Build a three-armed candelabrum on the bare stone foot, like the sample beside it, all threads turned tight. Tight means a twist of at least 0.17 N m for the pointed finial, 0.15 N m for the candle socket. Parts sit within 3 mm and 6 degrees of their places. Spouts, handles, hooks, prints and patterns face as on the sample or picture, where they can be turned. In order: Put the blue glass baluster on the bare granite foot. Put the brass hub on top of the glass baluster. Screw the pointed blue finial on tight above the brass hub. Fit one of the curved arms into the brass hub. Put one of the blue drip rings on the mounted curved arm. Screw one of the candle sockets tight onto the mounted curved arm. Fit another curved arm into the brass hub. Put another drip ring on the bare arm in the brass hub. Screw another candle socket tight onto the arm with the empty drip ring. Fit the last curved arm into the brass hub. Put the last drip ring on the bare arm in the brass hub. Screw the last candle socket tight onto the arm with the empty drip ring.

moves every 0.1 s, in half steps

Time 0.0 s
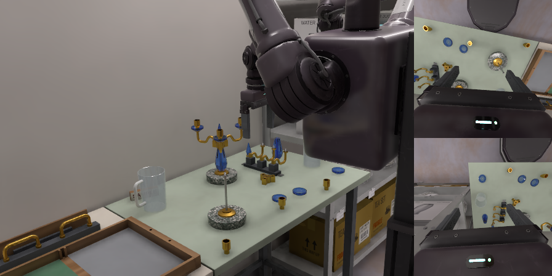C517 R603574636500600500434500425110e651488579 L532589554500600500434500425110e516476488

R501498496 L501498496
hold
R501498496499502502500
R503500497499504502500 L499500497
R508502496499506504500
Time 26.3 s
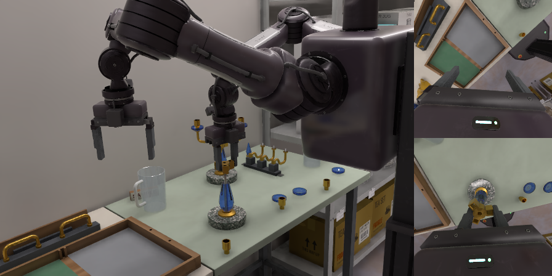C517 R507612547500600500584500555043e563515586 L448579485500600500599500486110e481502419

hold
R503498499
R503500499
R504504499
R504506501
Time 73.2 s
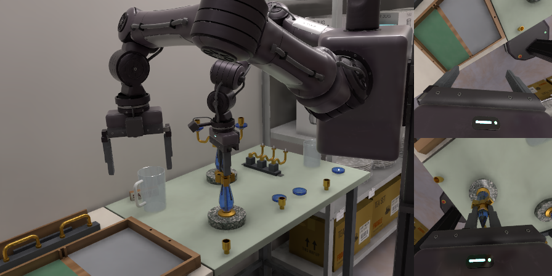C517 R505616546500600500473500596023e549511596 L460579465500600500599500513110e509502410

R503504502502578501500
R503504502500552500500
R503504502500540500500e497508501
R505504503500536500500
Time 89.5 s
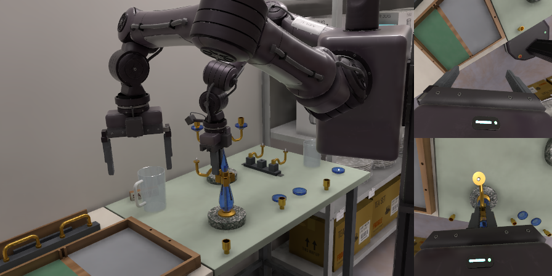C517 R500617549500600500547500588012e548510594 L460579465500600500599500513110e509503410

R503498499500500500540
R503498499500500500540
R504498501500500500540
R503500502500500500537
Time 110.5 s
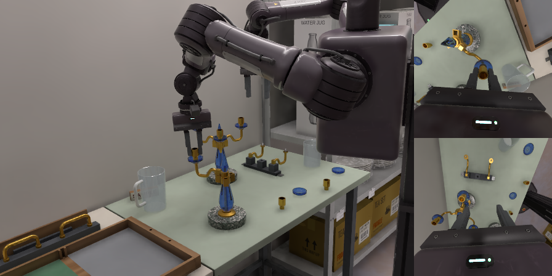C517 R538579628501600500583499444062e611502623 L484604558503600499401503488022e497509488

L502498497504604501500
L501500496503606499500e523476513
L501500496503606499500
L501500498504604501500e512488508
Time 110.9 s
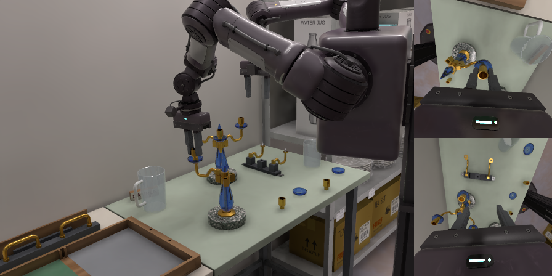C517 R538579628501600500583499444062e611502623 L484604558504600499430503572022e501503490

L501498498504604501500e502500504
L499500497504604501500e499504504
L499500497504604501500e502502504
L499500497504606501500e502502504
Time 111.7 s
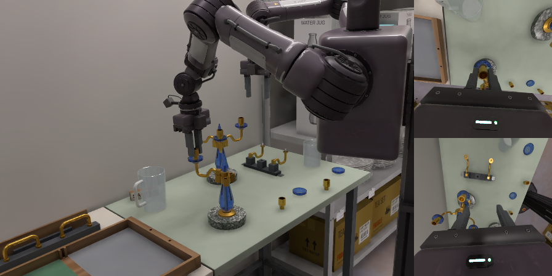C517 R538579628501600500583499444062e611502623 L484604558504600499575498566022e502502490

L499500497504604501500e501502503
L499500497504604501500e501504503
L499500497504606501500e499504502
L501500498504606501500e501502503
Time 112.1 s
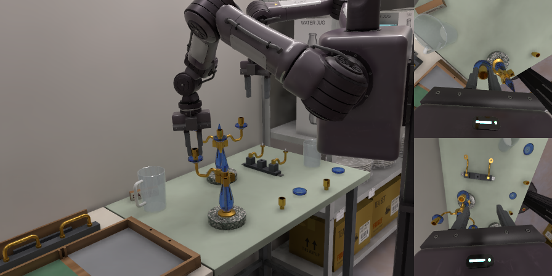C517 R538579628501600500583499444062e611502623 L484604558504600499600496491022e502502490

L501500498504604501500e499504502
L499500497504604501500e501504503
L499500497504606501500e502502504
L499500497504606501500e499504504
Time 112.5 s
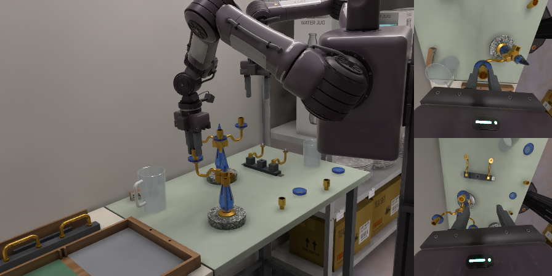C517 R538579628501600500583499444062e611502623 L484604558504600499562497421022e502502490

L501500498504604501500
L501500498504596501500
L502500497503560502500
L502500497502520501500
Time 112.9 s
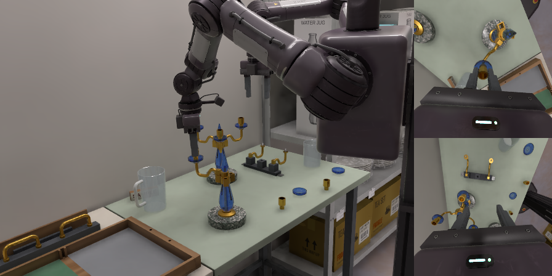C517 R538579628501600500583499444062e611502623 L484604558503600499501499400022e505499491

hold
hold
L501500496502500501510
L502500497502500501509
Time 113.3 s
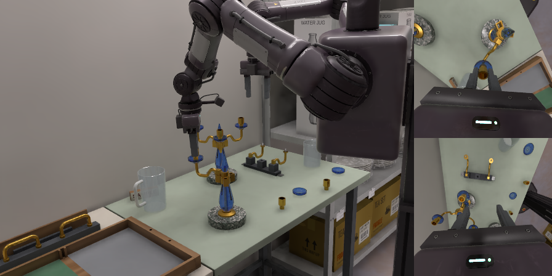C517 R538579628501600500583499444062e611502623 L484604558504600499499499400022e505499491

hold
hold
L499500497500492500500
L499498497499454502500
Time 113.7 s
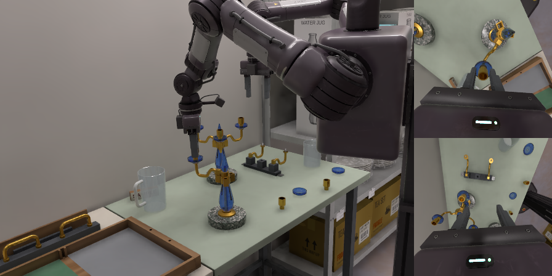C517 R538579628501600500583499444062e611502623 L484605558503600500500500400031e504499491

L501498498499414502500
L501498498497396501500
L501498496497394501500
L502498497497394501500
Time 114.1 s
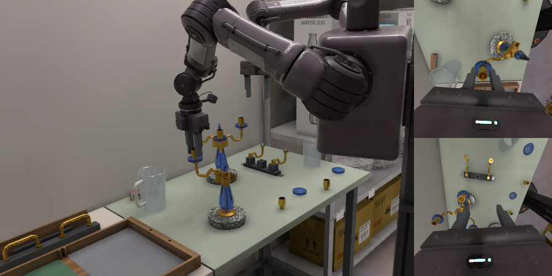C517 R538579628501600500583499444062e611502623 L484605558503600500568498427031e500504489

L501500498497394501500
L499500497497394501500
L502498497497394501500
L502498497497394501500
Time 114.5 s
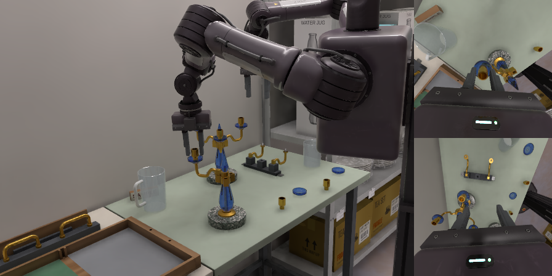C517 R538579628501600500583499444062e611502623 L484605558503600500600497500031e495511487

L502500497497394501500
L501498496497394501500e498512506
L501498496497394501500e504498508
L504498498497394501500e503500507
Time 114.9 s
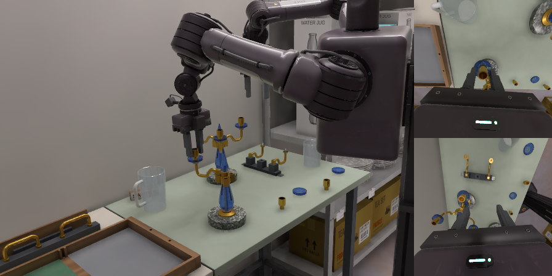C517 R538579628501600500583499444062e611502623 L484605558503600500568498573031e494513487

L502498497497394501500e502504508
L499498497497394501500e503502509
L499500497497394501500e502506508
L502498497497394501500e501504506
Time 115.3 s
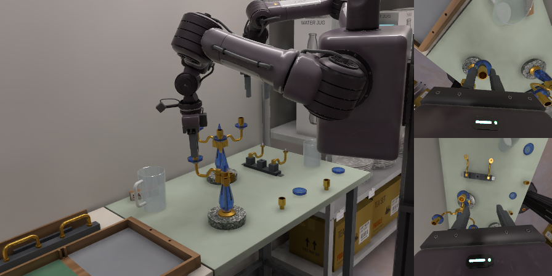C517 R538579628501600500583499444062e611502623 L484604558503600500493500600031e494514487

L502498497497394501500e503500507
L502498497497394501500e503502507
L502498497497394501500e503502507
L501498496497394501500e501506506
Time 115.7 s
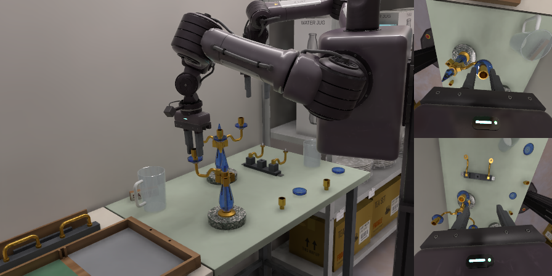C517 R538579628501600500583499444062e611502623 L484604558503600500429502570031e494513487

L501498496497394501500e501504506
L502500497497392501500e504498508
L501498498497392501500e503502507
L501498498497394501500e501506506
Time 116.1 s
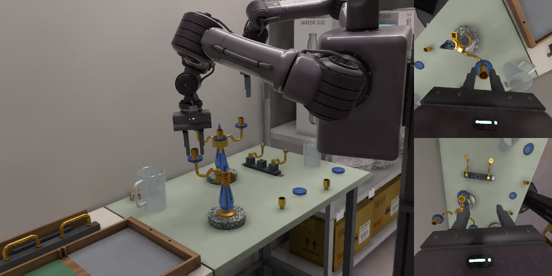C517 R538579628501600500583499444062e611502623 L484604558503600500400503495031e494513487

L501500496497394501500e501504506
L502500497497394501500e499506504
L502498497497402501500
L501498498500440500500
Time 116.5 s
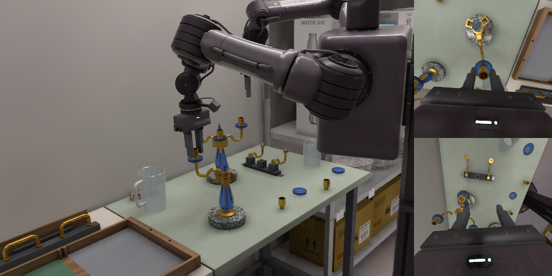C517 R538579628501600500583499444062e611502623 L484604558503600499441501419031e493515487

L501500496500478500500
hold
L502498497
hold
hold
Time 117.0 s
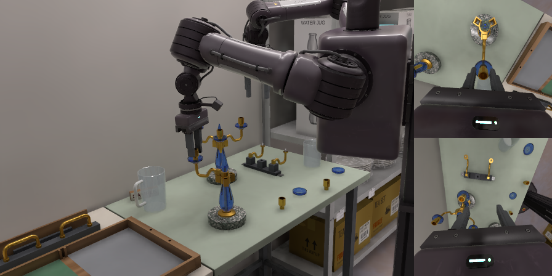C517 R538579628501600500583499444062e611502623 L484604558503600499450501414031e493516486

L501498498500502500487
hold
L501500496
hold
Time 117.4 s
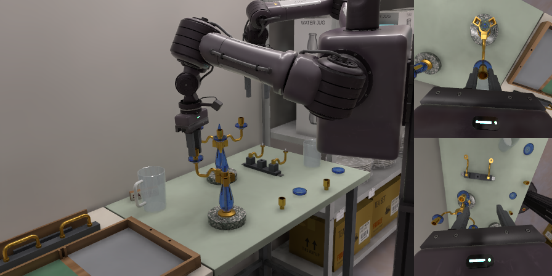C517 R538579628501600500583499444062e611502623 L484604558503600499449501414022e493516487

hold
L502498497500500500493
L502498497501524498500
L502500497503568499500e510482507
L502498497503596499500
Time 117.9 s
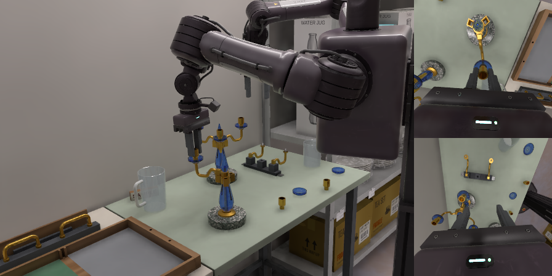C517 R538579628501600500583499444062e611502623 L484604558503600500430502429022e494514487

L502498497504604501500
L502500497503606499500e517476511
L499500497503606499500
L501500498504606501500
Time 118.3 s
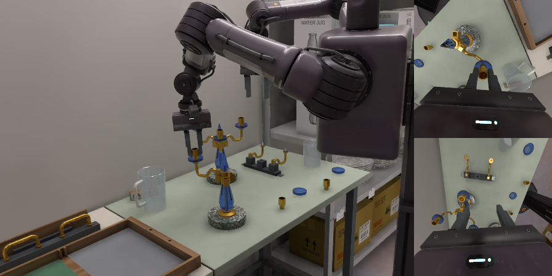C517 R538579628501600500583499444062e611502623 L484604558504600499400504502022e497508488

L502500497504606501500e521474512
L501500496504606501500
L499500497504606501500
L501500498504604501500e509494508
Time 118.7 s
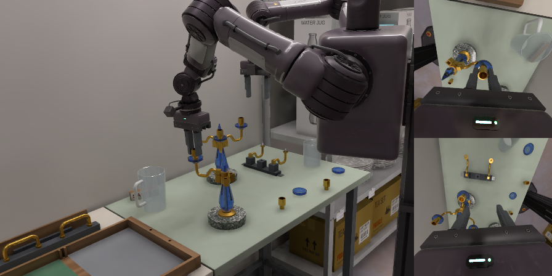C517 R538579628501600500583499444062e611502623 L484604558504600499434504575022e501502490

L501500498505604503500e502502504
L499500497506606502500e501504503
L499500497504606501500e499504504
L499500497504606501500e501502506
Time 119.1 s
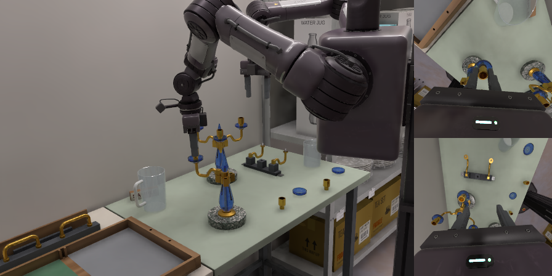C517 R538579628501600500583499444062e611502623 L484604558504600499509501600022e502502490

L501500498504606501500e499504504
L501500498504606501500e501504503
L501500498504606501500e501502503
L501500496504606501500e499504502
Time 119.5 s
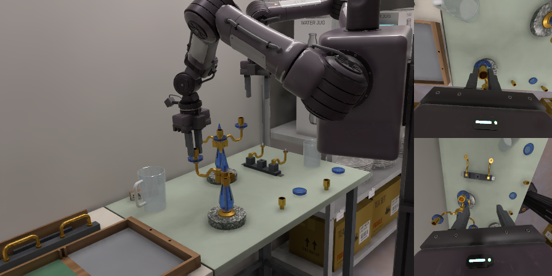C517 R538579628501600500583499444062e611502623 L484604558504600499572498569022e502502490

L501500496504606501500e497506501
L499500497504606501500e501504503
L501500498504606501500e504500505
L501500498504606501500e501502503
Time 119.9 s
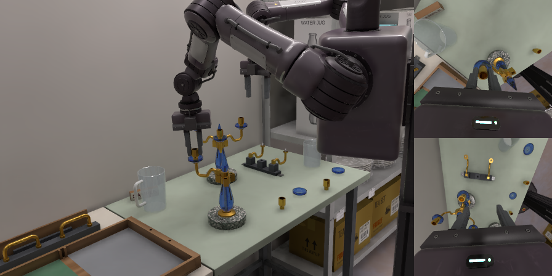C517 R538579628501600500583499444062e611502623 L484604558503600499599496484021e502502490

L501500498504606501500e498506503
L499502497504606501500e498506503
L499502497504606501500e502502504
L499500497504606501500e504498505
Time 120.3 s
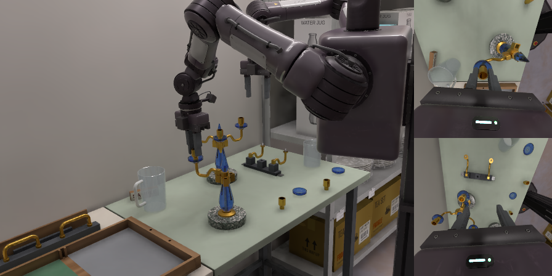C517 R538579628501600500583499444062e611502623 L484604558503600499556497417022e502502490

L501500498504606501500
L501500498504580501500
L501500498502538501500
hold
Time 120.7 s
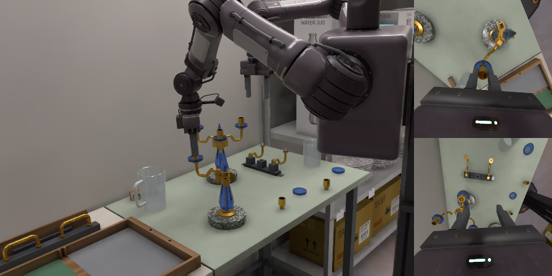C517 R538579628501600500583499444062e611502623 L484604558503600499503499400021e504499491

hold
L501500496502498501510
L501500496502498501509
hold
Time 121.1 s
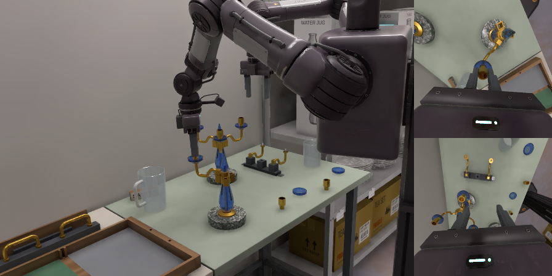C517 R538579628501600500583499444062e611502623 L484604558503600499501499400021e504499491

L501500498
hold
L501500498502500501500
L501498498502492501500
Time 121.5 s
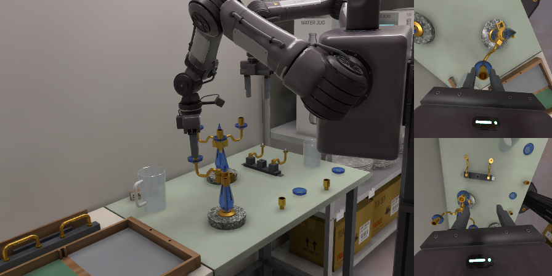C517 R538579628501600500583499444062e611502623 L484605558503600499502499400030e504499491

L501498498500454500500
L501500496497414501500
L501500496497396501500
L501498498497394501500
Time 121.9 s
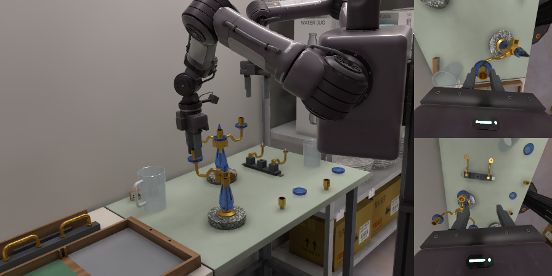C517 R538579628501600500583499444062e611502623 L484605558503600500554498416030e501503489

L502498497497394501500
L502498497497394501500
L502500497497394501500
L502500497497394501500
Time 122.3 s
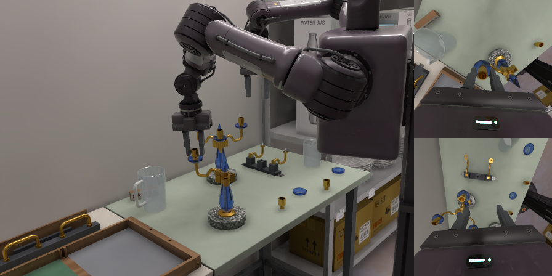C517 R538579628501600500583499444062e611502623 L484605558503600500600497492030e496509487

L499498497497394501500
L499498497497394501500e494522505
L502500497496394502500e500510507
L502498497497394501500e502504508
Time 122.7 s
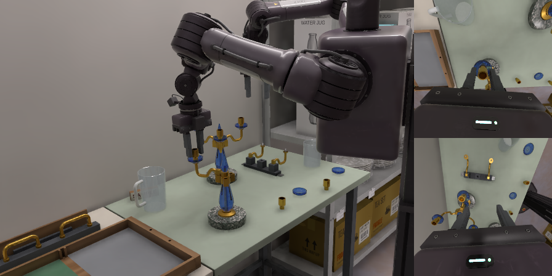C517 R538579628501600500583499444062e611502623 L484605558503600500573498568030e494513487

L502498497497394501500e501506506
L501500496497394501500e503502507
L501500496497394501500e504498508
L502498497497394501500e501504506
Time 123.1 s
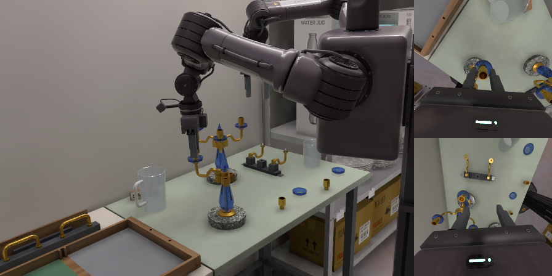C517 R538579628501600500583499444062e611502623 L484605558503600500510500599030e494513487

L501498498497394501500e501506506
L499498497497394501500e501506506
L502498497497394501500e501504506
L502500497497392501500e503500507
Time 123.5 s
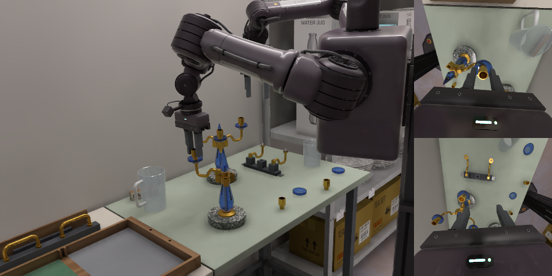C517 R538579628501600500583499444062e611502623 L484605558503600500427502568030e494514487

L502500497497394501500e503502507
L502498497497394501500e503502507
L501498496497392501500e501504506
L501498496497394501500e501504506
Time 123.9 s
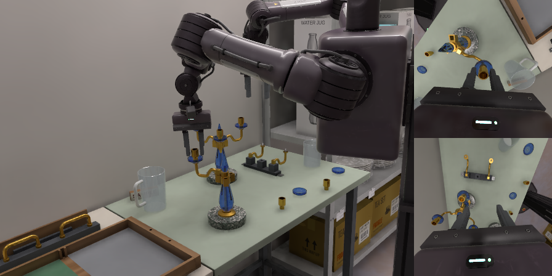C517 R538579628501600500583499444062e611502623 L484605558503600500400503503030e494514487

L501500498497394501500e503502507
L501498498497394501500e503502507
L502498497497394501500e499506504
L502500497497402501500
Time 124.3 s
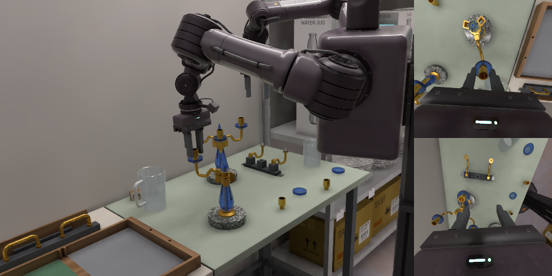C517 R538579628501600500583499444062e611502623 L484605558503600499430501429030e494514487

L502500497500438500500
L501498496
L501498496500498500500
hold
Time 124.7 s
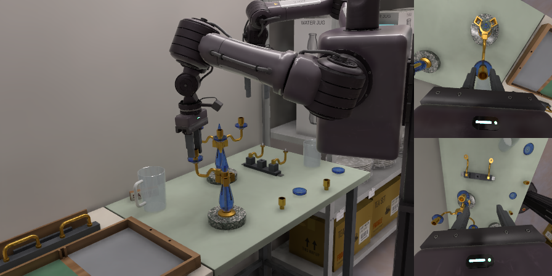C517 R538579628501600500583499444062e611502623 L484605558503600500452501412030e493516486

L501498498500500500487
L501498498
hold
hold
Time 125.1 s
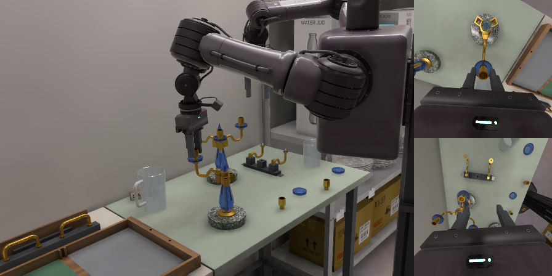C517 R538579628501600500583499444062e611502623 L484605558503600500452501412029e493516486

hold
hold
L502500497500508500493
L502500497502546501500e509488508
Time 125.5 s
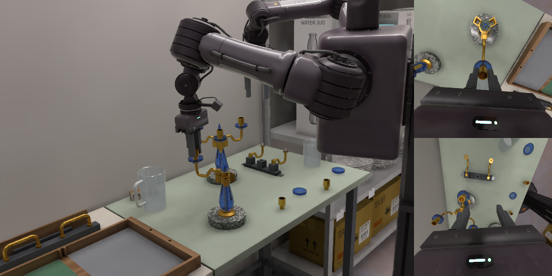C517 R538579628501600500583499444062e611502623 L484605558503600500450501414022e493516487

L502500497503586499500
L502500497503604499500
L502500497503606499500e517474511
L501500496504606501500
